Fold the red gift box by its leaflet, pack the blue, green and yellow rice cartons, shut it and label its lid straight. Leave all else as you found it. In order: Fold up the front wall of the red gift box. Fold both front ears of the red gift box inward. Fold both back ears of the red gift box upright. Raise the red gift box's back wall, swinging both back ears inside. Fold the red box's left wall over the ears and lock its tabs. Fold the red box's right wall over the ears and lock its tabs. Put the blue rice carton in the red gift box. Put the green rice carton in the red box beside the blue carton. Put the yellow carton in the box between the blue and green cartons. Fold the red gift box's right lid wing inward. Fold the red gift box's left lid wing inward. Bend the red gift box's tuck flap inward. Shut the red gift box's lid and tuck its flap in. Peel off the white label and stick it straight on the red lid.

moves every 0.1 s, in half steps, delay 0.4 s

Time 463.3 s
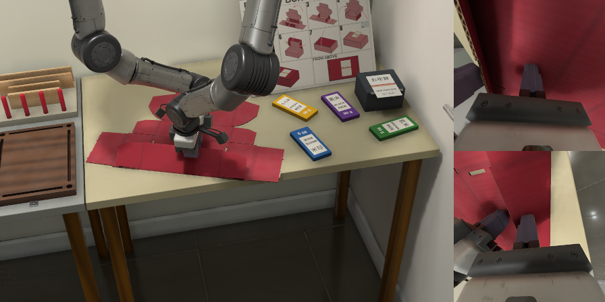C540 R469787599503599517482517403000e510686548 L470796616493593463517538591000e416703605

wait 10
R500492493494500502540
R498480477487500502540
R491474452478500504540
R489474436474500505540e504480472
R491472437482500503534e506478471
R497470452493500500500 L498516497
R510470463 L493496500503500500500
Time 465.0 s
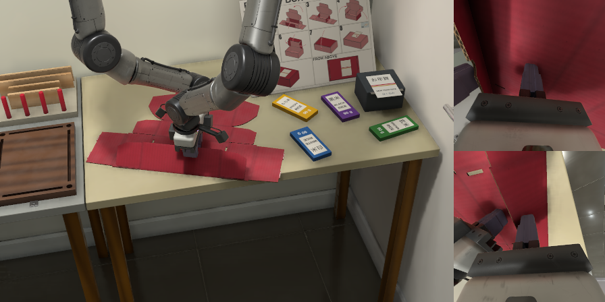C540 R469784596502599511481511402005e510684546 L470796616493593463517538591000e416703605

R530476470 L484472505506500498500
R553476471 L465440506509500498500
R570476473e561474465 L446420505512500499500
R585482487e574482475 L425422496516500498500
R594490505e576492488 L409432488519500496500
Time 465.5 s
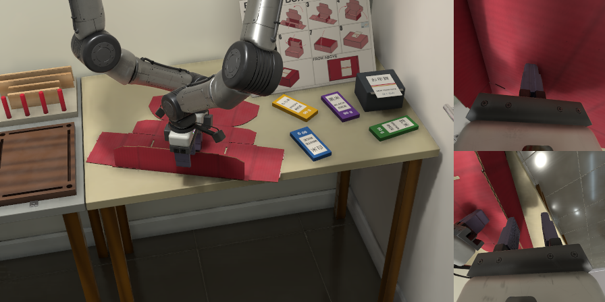C540 R467778584500600500481500402044e511679539 L470796617493593463517537591000e415703604

R594494515e576496496 L398442481520500497500e378458454
R591494515 L399452475520500497500e385450459
R578496514 L403468463520502497500e393442457
R557498510 L400482450519502496500e403436453
R528500504 L399494441518500497500e411432454
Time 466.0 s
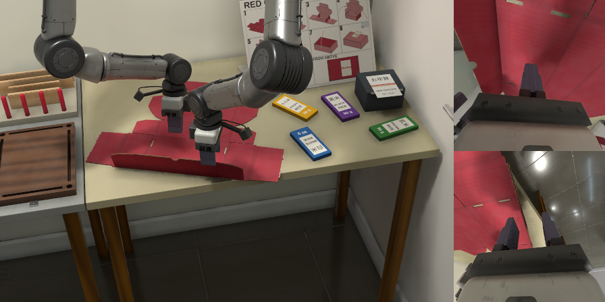C540 R488772580500600500481500402044e531673531 L452777616496597476518524595000e386697591

L403498440518500497500e421430461
R500502500 L423500450516500498500e441440471
L445500463512500499500
L471500481
hold
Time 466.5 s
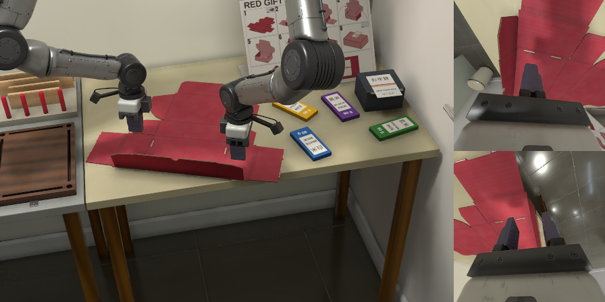C540 R503771582500600500481500402044e541672532 L427771605499600493519507598000e361680580

hold
R500500500 L503502500500500500500
hold
hold
hold
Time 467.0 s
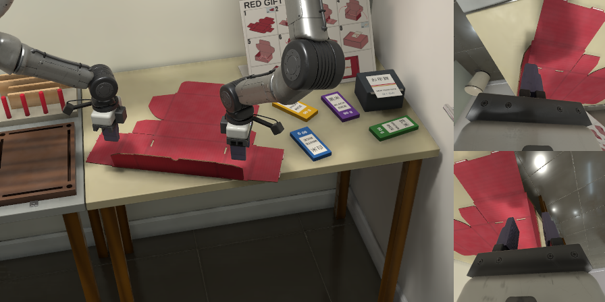C540 R503771582500600500481500402044e541672532 L416771599500600500519500598000e356674577

R497502500 L500502500
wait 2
R500500500
hold
R500502493 L498502491500500500540
R496506481 L496506478500500500540
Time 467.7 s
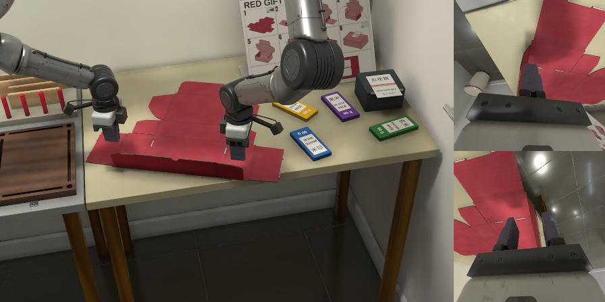C540 R503771582500600500481500402044e540673532 L417771599500600500519500598000e356674577

R495510476 L496512475500500500540
R496516485 L498516487500500500540
R500522497 L499520498500500500539
R500526503 L498524501
R500532503 L500534503
R502542506 L502544506
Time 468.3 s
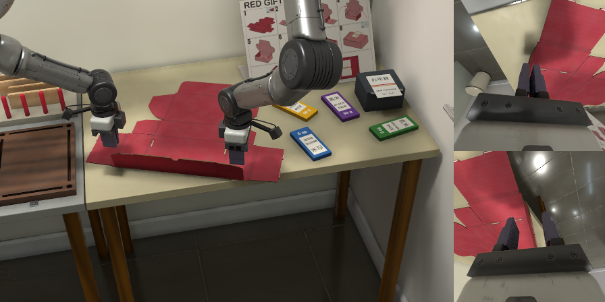C540 R502773579500600500481500402044e539672531 L416774595500600500519500598015e357674575

R504548512 L504548512e522528516
R504546515 L504544515e518526521
R501532514 L502532516
R502514509 L502516509
L500504500
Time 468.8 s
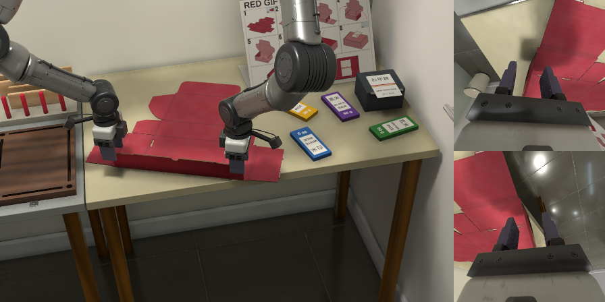C540 R503783580500600500481500402044e537677535 L416783596500600500519500598045e362679577

hold
R500500500
hold
hold
hold
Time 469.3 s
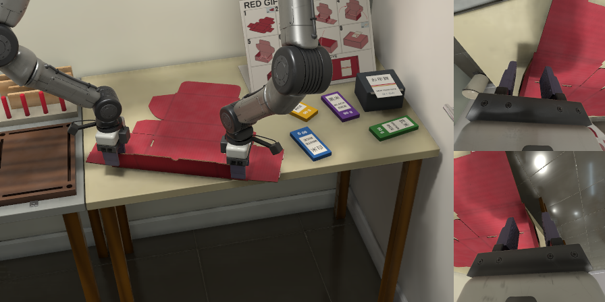C540 R503787582500600500481500402044e536680538 L417787598500600500519500598045e364681579

L500498500
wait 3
R501500504500500500460 L500500503500500500460
R500500507500500500460 L500500507500500500460
R503500510500500500460 L501500512500500500460
R502500509 L501500512
R502500506500500500465 L502500506500500500461
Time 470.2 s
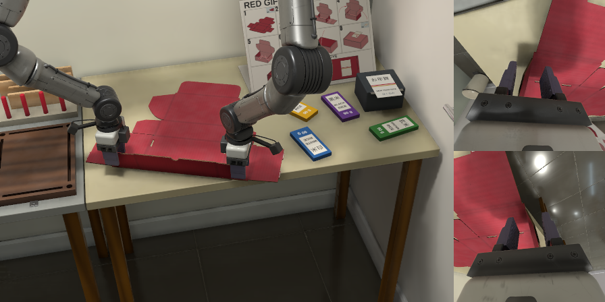C540 R503787582500600500481500402044e536680539 L417787598500600500519500598045e364681579

hold
hold
R500500500500496500500 L500500500500502500500
R500502503498484501500e521508512 L500500507500514500500
R501502514500466500500 L505500516500532500500
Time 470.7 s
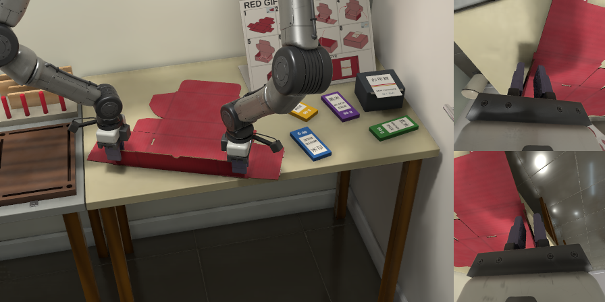C540 R503787584500600500481500402009e536681539 L417787600500600500519500598012e364682580

R499502533500442500500 L513502530500558500500
R495502544500422500500e554534559 L521500539500578500500e489522573
R487502550500410500500e554538572 L531500542500590500500e495524584
R478502551500406500500e544538577 L537500540500594500500e504526582
R469502545500404500500e531536579 L544500529500596500500e513526575
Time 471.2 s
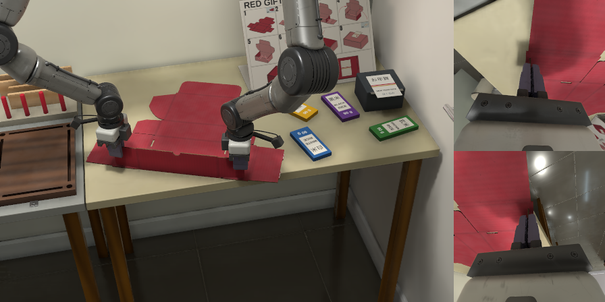C540 R503787586500600500498500400002e539682541 L417787602500600500534500594003e363683583

R463502540501402502500e521534579 L550500523500596500500e521526572
R457502532501402502500e511532574 L552500513502596499500e527524567
R451502524500404500500e502530573 L555500507500596500500
R448502517500404500500e494528572 L555500497500596500500
R446502508501404502500e487524567 L552500489500596500500
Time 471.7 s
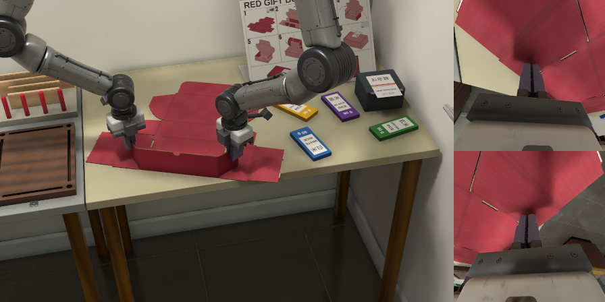C540 R499787598500600500571500430002e552691558 L426787611500600500592500539003e363688602

R446502498501404502500e484520562 L548500477500596500500
R446502488501404502500e480518557 L545500469500596500500
R450502480500404500500e479516553 L537500463500594500500
R454502472500404500500e476514548 L532500459500594500500
R465502469500414500500e480510540 L523500460500584500500
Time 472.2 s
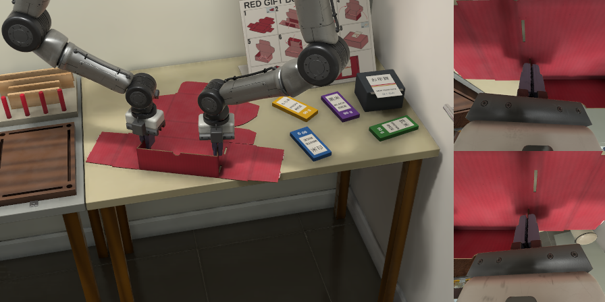C540 R485787602500600500598500518002e552699580 L441787610500600500585500447003e373695621

R474502472498430501500e484506532 L514500465500570500500
R487502482498458501500 L507500480500542500500
R494502492 L502500493
hold
hold
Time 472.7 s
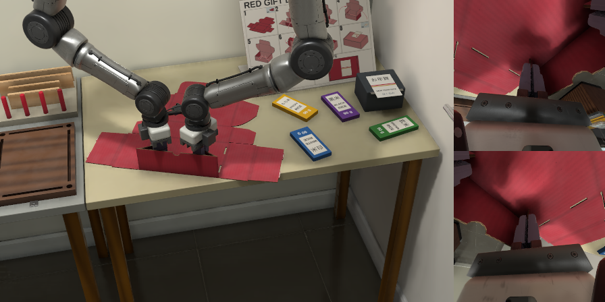C540 R475787596500600501561499579002e547702590 L447787601500600501528500404003e382698628

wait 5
R500502500500504500500 L501500502500496500500
R508502511500528500500 L496500515500472500500
R520502523500558500500 L490500530500442500500
R533502531500586500500 L480500540500414500500
R545502531500602500500e524488452 L468500544500398500500e454486465
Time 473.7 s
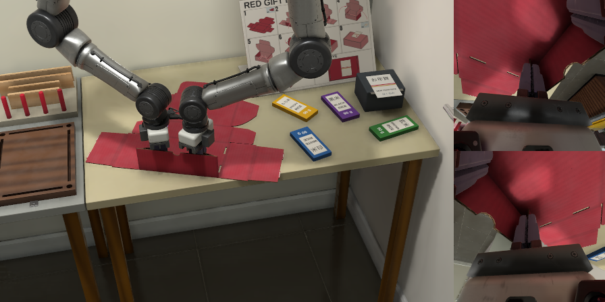C540 R474787595500600500552500585002e546702592 L448787600500600500518500402003e384699629

R554502525501610502500e525484446 L458500541500394500500e451482461
R555502517501606502500e523482443 L455500533500398500500e455482459
R545502507502582499500 L463500520502422499500
R528502501502554499500 L474500509502450499500
R516502501502528499500 L486500505500476500500
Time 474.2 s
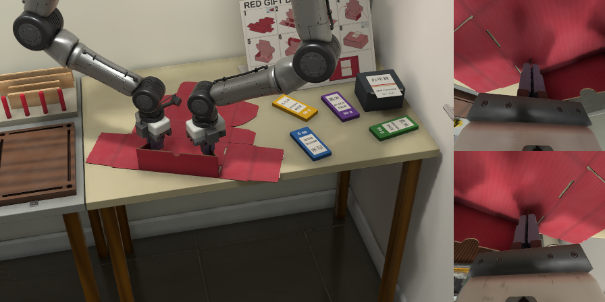C540 R483787602500600499596500528002e551699582 L442787610500600499580500440003e374696622

hold
hold
hold
R501502502501504502520 L499500498500496500520
R503502500501508502500 L497500500500492500500
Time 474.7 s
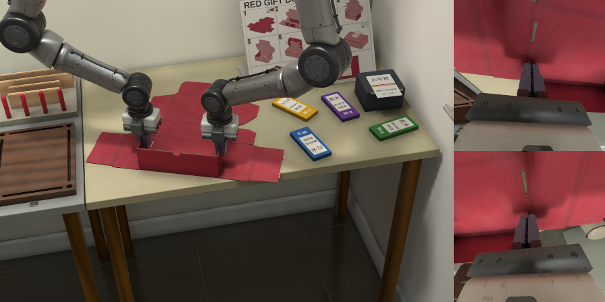C540 R490787602500600499599500485002e553697574 L436787612500600500598500478003e369694616

hold
R500498500 L498496501
R500478500 L498478501
R503458500 L498458501
R508438504 L495440506
R520432510500500497500e538484494 L486432515501500502500e462476513
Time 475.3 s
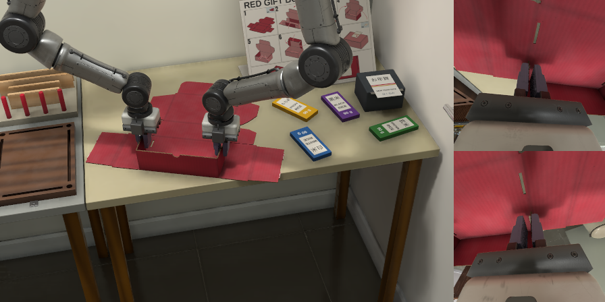C540 R490787602500600500598500482016e553697573 L435787612500600500598500482013e369693615

R542452523499500496500 L466452538502500503500
R568482534500500493500 L446482558502500506500
R587504543500500493500 L434504572502500509500
R587512547500500493500 L435512573502500509500
R575528551498500494500 L449528573
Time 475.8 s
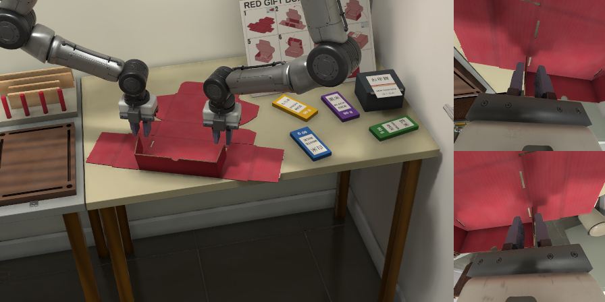C540 R493774603501600500598499482022e561693571 L433774614500600500598500482023e360688617

R556544555498500494500 L465544571501500504500
R534560559 L487560567501500504500e530518537
R521568562500500497500 L502568563
R512560553e474522549 L508560554501500502500
R506544538 L506544538
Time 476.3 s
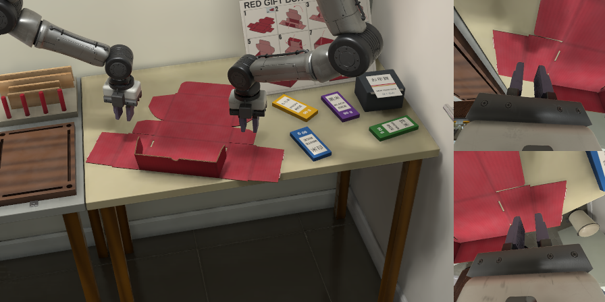C540 R512776613506600499598494482022e570691576 L420776631494600501598506482023e355684624

R503524518 L503524518
hold
L499500498
hold
R502502499499500498478 L500502500500500500478
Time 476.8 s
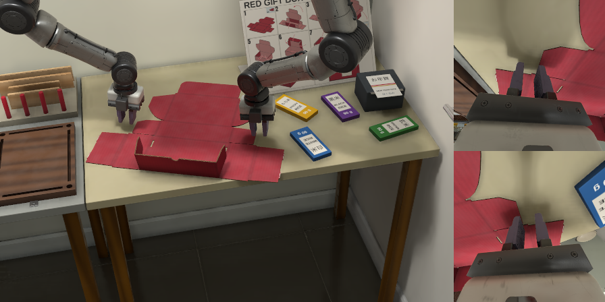C540 R518791627508600499598492482022e566695588 L419791646492600502598508482023e364689632

R500510497 L502510499
R500518497500502500500 L502518499
R500520497 L502520499
R502516499 L500516500
R498512501 L502514499
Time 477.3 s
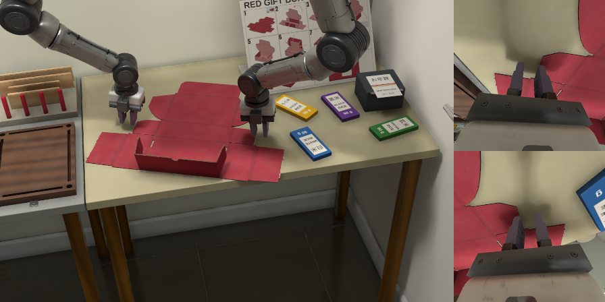C540 R518793628509600498598491482022e564696589 L419793646492600502598508482019e365690632

R498512501 L503512500
R496508501 L506508498
R494504499 L504504499
R491502502 L506502498
R488502501 L509500498
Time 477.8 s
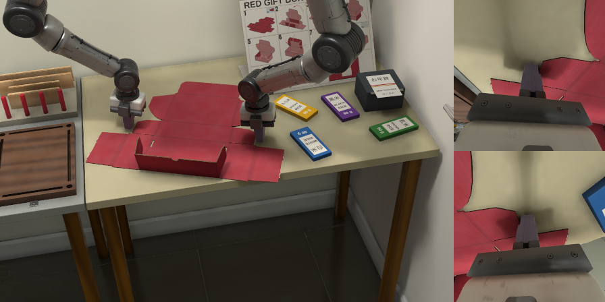C540 R518796628508600498598491481000e563697589 L419797646492600502598508482000e368691632

R487502502 L513500498
R487500502 L510500497
R488498501 L504496499
R488492501 L507492500
R490484503 L507484500
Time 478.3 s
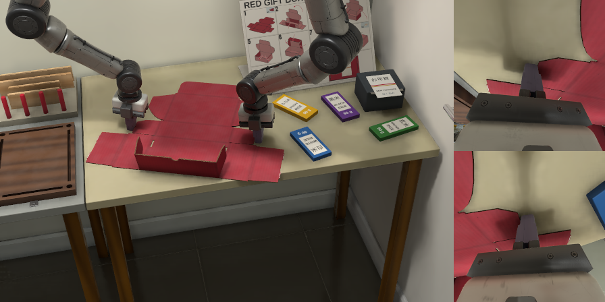C540 R517797628509600498598491481000e561698590 L421797646492600502598508482000e369692631

R491478502 L512478499
R487472502501500504500 L513472498499500496500
R484468502502500509500 L518468497500500493500
R480468503502500509500 L520468497498500491500
R478470504502500509500 L524470495498500491500e487492510
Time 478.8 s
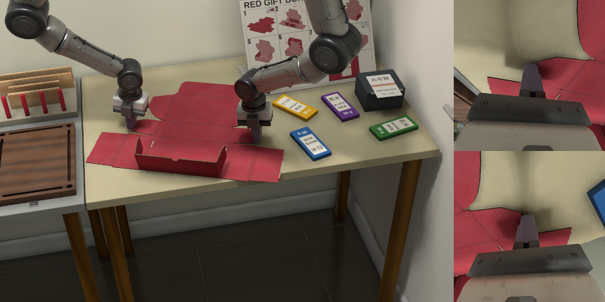C540 R516795628510600498598490481000e561698589 L421795646491600502598510482000e369692631

R475472504 L525474496498500491500e492494509
R475478504500500507500 L525478496
R480488503502500506500 L519488496498500494500
R491498502 L509498498
R504508499501500502500 L496508501499500498500
